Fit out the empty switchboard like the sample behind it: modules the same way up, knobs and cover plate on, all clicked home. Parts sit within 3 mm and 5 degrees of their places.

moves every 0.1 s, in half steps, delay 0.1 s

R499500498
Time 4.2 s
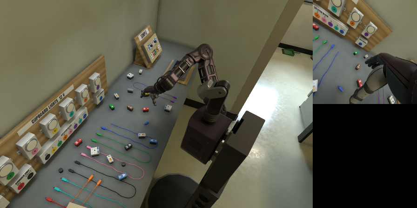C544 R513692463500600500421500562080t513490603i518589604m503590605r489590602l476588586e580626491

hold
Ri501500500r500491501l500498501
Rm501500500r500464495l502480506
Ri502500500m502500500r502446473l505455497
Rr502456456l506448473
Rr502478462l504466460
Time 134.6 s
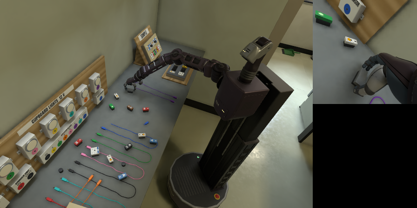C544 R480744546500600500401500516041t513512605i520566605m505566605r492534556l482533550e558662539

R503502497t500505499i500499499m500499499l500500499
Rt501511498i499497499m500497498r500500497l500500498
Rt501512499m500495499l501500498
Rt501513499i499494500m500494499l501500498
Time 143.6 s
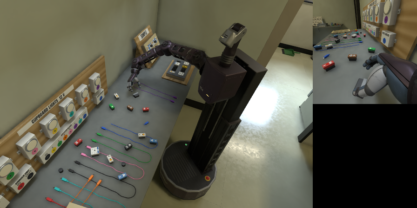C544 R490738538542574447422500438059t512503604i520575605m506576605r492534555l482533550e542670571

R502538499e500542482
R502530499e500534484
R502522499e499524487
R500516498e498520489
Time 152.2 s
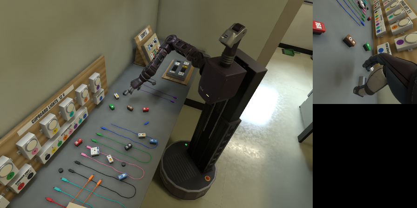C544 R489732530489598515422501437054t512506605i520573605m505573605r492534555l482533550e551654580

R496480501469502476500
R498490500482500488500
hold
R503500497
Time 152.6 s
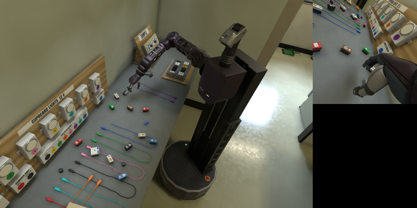C544 R488729530500600500422500438055t512505605i520574605m505574605r492534556l482533551e552653581

hold
hold
hold
R498502500508494508500t500498500i500502500m500502500
R494504501521486517500
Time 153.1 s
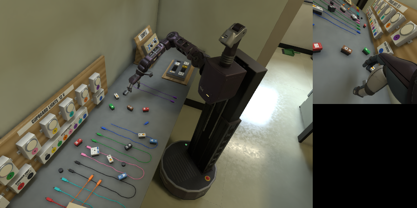C544 R488729530499600501422500437056t512505605i520574605m505574605r492534556l482533551e552653581

R491510504534474531500
R488514507543466543500
R485518513545462552500
R482518514542462555500
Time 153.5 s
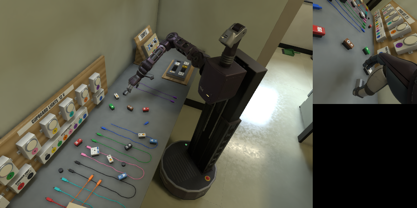C544 R485731532473594523436500423059t512504605i520575605m505576605r492534556l482533551e551655580

R483520512536464554500
R483526510528468548500
R484534508517478531500
R486538507509490514500
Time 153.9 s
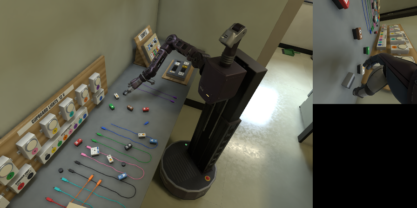C544 R480736535438572531455500411059t512504605i520576605m505576605r492534556l482533551e551660580

R486532505
R491522502
R496512501
hold
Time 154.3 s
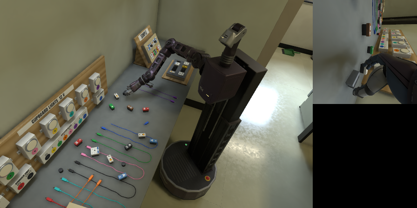C544 R478742537434569531457500410059t512504605i520576605m505576605r492534556l482533551e551665578

hold
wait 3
R499498498
hold
R499498498
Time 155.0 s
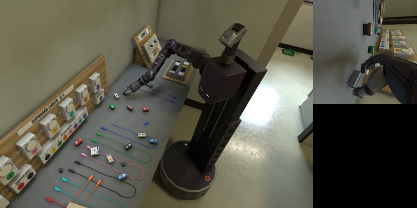C544 R477742537434569531457500410059t512504605i520576605m505576605r492534556l482533551e551665578

hold
hold
hold
R498504501500496502500
R495512505500492502500
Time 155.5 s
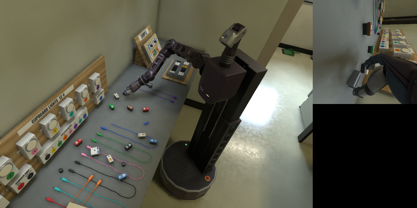C544 R477742537434568530458500409059t512504605i520576605m505576605r492534556l482533551e551665578

R490522508500490500500
R488526507500490500500
R488522505
R493514503t500505500i500494500m500494500
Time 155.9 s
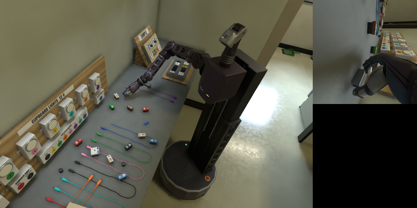C544 R475747539432568526464500407059t512504605i520576605m505576605r492534556l482533551e551670577

R496506499t500511500i500488500m500488500
Rt500511500i500488500m500488500
R499498498t500510500i500489500m500489500
Rt500498500i499500500m500498500
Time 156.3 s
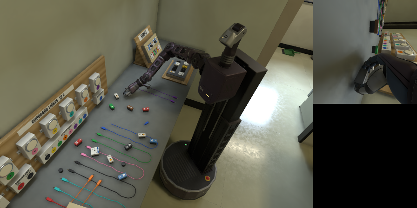C544 R474748539432568526464500407041t512511605i520565606m505565605r492534556l482533551e551671577

Rt501504499i500499499r500500499l500500499
R500500498t501510499i499497499m500498499r500500498l500500498
Rt501514498i500495499m500496499r500500497l501500498
Rt501512499l501500498
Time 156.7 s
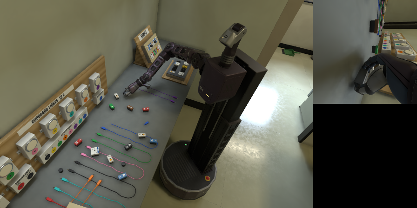C544 R474748539432568526464500407040t513512604i520565605m506565605r492534553l482533549e551671577

Rt501513498i500493499m500493498r500500498l501501498
Ri499492499r500500498l501500498
Rr500500498l500500498e508508502
Rr500500498l500500498e518516504
Re520522503
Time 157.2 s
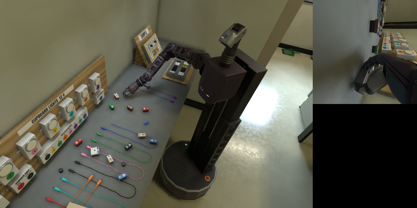C544 R474748539432568526464500407039t513512604i520564605m506564605r492534551l482533546e552672577

Ri500493499m499494499r500500498l500500498e520522503
Re516524500
Re518522500
Rr500501498l500501499e516520500
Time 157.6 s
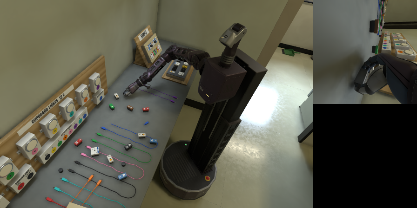C544 R474748539432568526464500407039t513512604i520564605m505564605r492533549l482533544e556676578

Re515520499
Re515518499
Re515518497
hold
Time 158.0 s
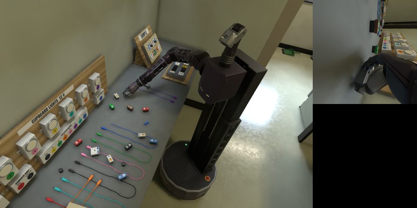C544 R474748539432568526464500407039t513512604i520564605m505564605r492534548l482534543e559680577

Rt500512498r499501499l500501499e513518497
Re515520497
Re515520497
R500496498
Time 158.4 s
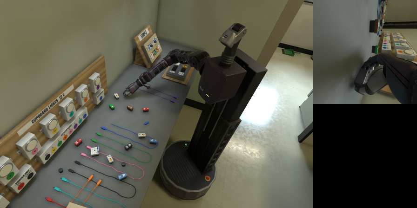C544 R474748539432568526464500407039t512512604i520564605m505564605r491535547l482535543e562684577

R500488498502500500500e508502502
R500476498
R503466495497500493500
R506462491495500485500
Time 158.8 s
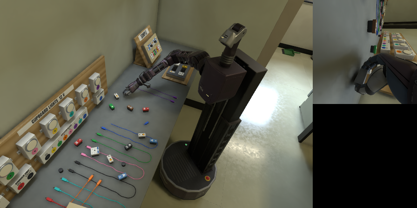C544 R474744539433569526464500407039t512512604i520564605m505564605r491535547l482535543e562681578

R510472486491498475500
R512482484489498469500
R513488489487500466500e455432498
R514490493487502466500
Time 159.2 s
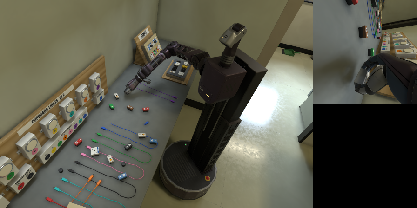C544 R476740536448583520464501407039t512512604i520564605m505564605r491535547l482535543e553666579

R517492490486502464500
R518492484485502461500
R517494479483500459500
R518494477482500457500
